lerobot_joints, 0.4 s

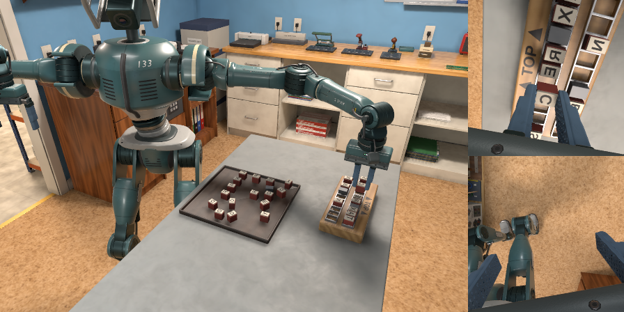R joints 110 85 -84 138 -69 106 -124, 271 -310 1076, 0 0 -100, 0 -100 0, 110. L joints 49 88 -51 56 -91 88 -56, 319 714 949, -1 0 -100, -40 -92 1, 23. Torso joints 402. Base. Camera 1124 431 1488, -86 -8 -50, -9 100 -1
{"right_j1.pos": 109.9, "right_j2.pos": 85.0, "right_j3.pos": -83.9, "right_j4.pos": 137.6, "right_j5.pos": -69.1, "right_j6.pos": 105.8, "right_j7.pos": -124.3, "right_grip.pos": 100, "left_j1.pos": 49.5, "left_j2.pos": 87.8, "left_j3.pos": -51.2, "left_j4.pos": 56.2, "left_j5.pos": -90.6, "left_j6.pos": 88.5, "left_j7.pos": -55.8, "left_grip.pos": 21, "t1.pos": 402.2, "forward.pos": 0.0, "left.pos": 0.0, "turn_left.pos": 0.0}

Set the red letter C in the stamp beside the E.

{"right_j1.pos": 109.9, "right_j2.pos": 84.9, "right_j3.pos": -83.9, "right_j4.pos": 137.6, "right_j5.pos": -69.1, "right_j6.pos": 105.8, "right_j7.pos": -124.2, "right_grip.pos": 100, "left_j1.pos": 48.2, "left_j2.pos": 87.7, "left_j3.pos": -52.0, "left_j4.pos": 56.1, "left_j5.pos": -89.6, "left_j6.pos": 86.7, "left_j7.pos": -56.1, "left_grip.pos": 14, "t1.pos": 402.2, "forward.pos": -0.2, "left.pos": 0.1, "turn_left.pos": 0.0}
